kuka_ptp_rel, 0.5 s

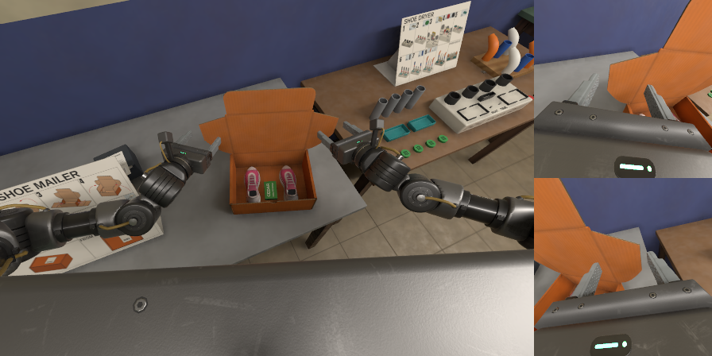R joints 30 53 -70 118 23 -35 49, 559 -225 237, 88 35 -31, 37 -93 0, 80. L joints 37 43 -87 120 46 -46 34, 548 162 238, 90 -29 -31, -31 -95 0, 80. Torso joints 865. Base. Camera 116 -3 763, 48 -2 -87, -5 -100 0

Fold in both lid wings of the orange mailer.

R: PTP_REL {A1 3.53, A2 -5.23, A3 -0.71, A4 -7.07, A5 -2.46, A6 0.46, A7 1.99}
L: PTP_REL {A1 4.66, A2 -3.73, A3 -0.74, A4 -8.49, A5 -7.34, A6 0.92, A7 8.91}
